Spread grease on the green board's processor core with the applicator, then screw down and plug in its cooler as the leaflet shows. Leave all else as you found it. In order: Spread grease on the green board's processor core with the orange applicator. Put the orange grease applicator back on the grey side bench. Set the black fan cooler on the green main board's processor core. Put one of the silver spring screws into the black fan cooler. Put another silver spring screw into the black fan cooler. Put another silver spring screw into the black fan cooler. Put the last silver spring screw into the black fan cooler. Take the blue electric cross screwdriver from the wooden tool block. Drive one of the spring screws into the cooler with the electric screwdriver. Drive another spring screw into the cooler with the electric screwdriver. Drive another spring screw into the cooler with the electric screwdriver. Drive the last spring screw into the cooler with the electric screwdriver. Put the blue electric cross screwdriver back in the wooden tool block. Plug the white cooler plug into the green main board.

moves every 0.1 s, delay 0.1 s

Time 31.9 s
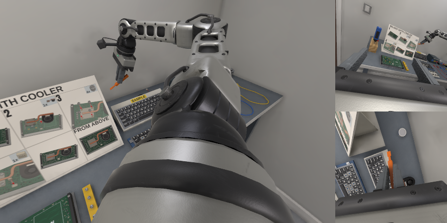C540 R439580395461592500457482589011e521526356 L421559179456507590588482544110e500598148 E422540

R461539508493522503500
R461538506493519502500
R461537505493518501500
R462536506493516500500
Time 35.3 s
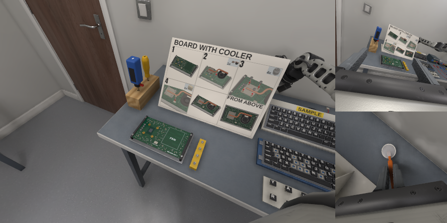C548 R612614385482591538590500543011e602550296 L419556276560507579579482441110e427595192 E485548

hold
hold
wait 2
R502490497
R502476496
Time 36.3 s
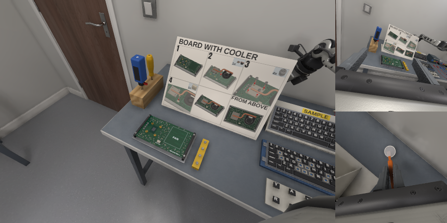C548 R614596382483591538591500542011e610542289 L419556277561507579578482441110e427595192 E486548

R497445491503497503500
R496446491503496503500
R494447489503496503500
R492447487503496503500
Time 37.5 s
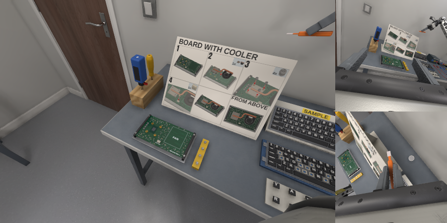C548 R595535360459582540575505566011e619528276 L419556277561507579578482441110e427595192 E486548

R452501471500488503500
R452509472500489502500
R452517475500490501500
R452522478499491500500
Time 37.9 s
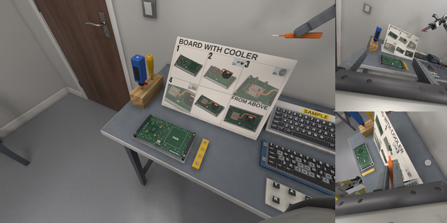C548 R575536347451581533563507578011e622525268 L419556277561507579578482441110e427595192 E486548

R454527480499492500500
R455529483499493499500
R457531484499494499500
R457532486499494498500
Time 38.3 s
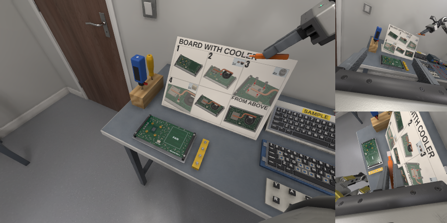C548 R555547339449582526554507584011e622526269 L419556277561507579578482441110e427595192 E486548

R458533487499495497500
R458534488499496497500
R459535490499497497500e488518526
R460536491499497496500e483520530
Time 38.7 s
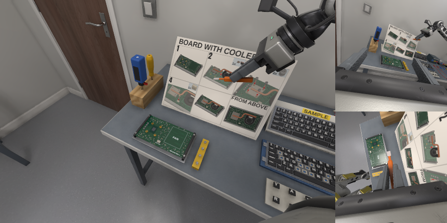C548 R538561334451584521548506587011e618533278 L419556277561507579578482441110e427595192 E486548

R460536492499497495500
R461536493499498495500
R461537494499499495500
R461537494499499495500
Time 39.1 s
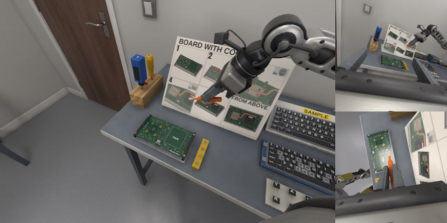C548 R521577330456588518545504589011e607544292 L419556277561507579578482441110e426595192 E486548

R462538495499500494500
R462538497499500494500
R464537498499500494500
R467534498499501494500
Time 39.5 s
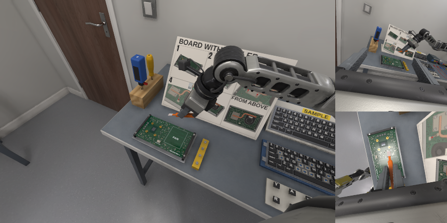C548 R504593329464592516545502589011e591555303 L419556277561507579578482441110e426595192 E486548

R474526498499501496500
R482517499500501497500
R492508500
R497502500
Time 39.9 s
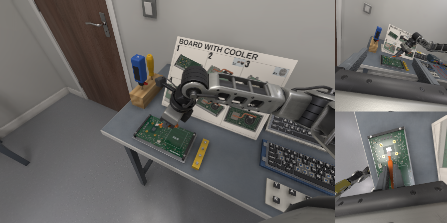C548 R494603328470594516546500589011e581560306 L419556277561507579578482441110e426595192 E486548

R500500500
hold
R500501500
R498506501
R496511503
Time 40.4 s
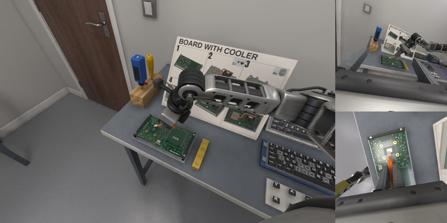C548 R494604328470594516546500589011e581561306 L419556277561507579578482441110e426595192 E486548

R496513503
R497511502
R498509501
R500508501
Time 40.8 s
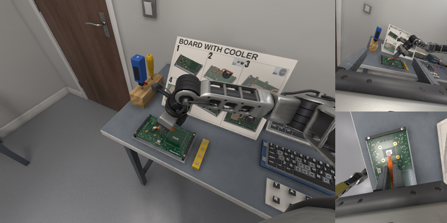C548 R492609329470594516546500589011e579563305 L419556277561507579578482441110e426595192 E486548

R502505499
R503502498
R503501498
R503501499
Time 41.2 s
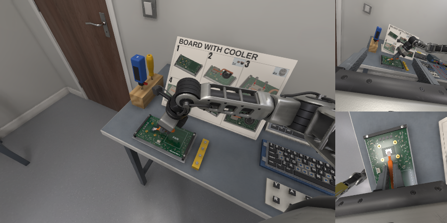C548 R493610329469594516546500589011e580563305 L419556277561507579578482441110e426595192 E486548

R501501499
R499501500
R496501501
R496502501499499499500
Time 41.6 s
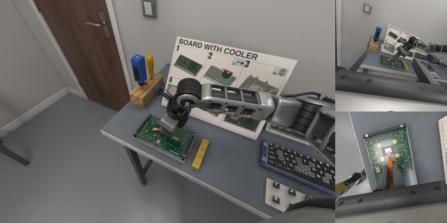C548 R493610329469594516546500589011e580563305 L419556277561507579578482441110e426595193 E486548

hold
R501502499
R503502498
R504502498
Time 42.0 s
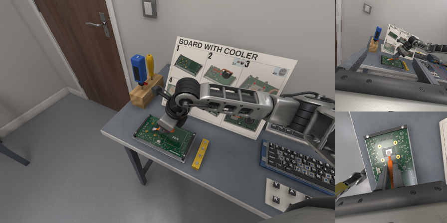C548 R493610329469594516546500589011e580563305 L419556277561507579578482441110e426595192 E486548

R502502499
R500503501
R498503503
R497503504
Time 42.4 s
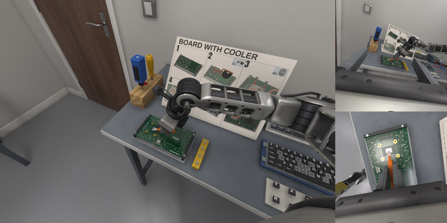C548 R493610329469594516546500589011e580563305 L419556277561507579578482441110e426595193 E486548

R499503502
R502503500
R504503498
hold
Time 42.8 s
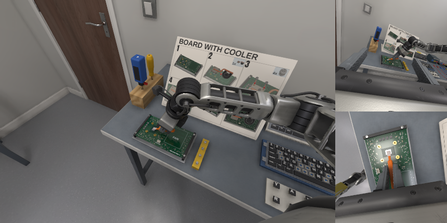C548 R493611329469594516546500589011e581563305 L419556277561507579578482441110e427595192 E486548

hold
R499503500
R498503500
R497503501
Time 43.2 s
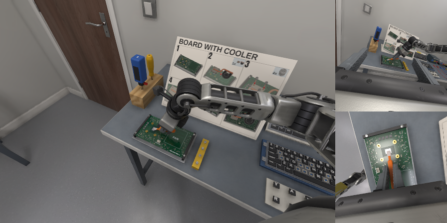C548 R493611329469594516546500589011e580563305 L419556277561507579578482441110e426595193 E486548

R498504500
R501504499
R503504498
R503504497
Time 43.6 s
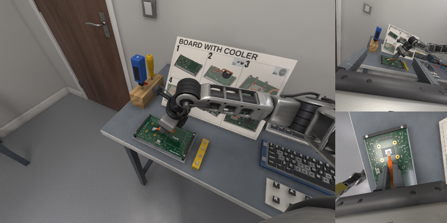C548 R493611329469593516546500589011e581563304 L419556277561507579578482441110e426595192 E486548

R502504498
R500504499
R498504501
hold
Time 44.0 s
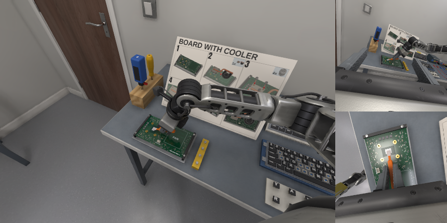C548 R493611329469594516546500589011e580563305 L419556277561507579578482441110e426595193 E486548

R500503500
R503501498
R508495496e508493500
R511489494
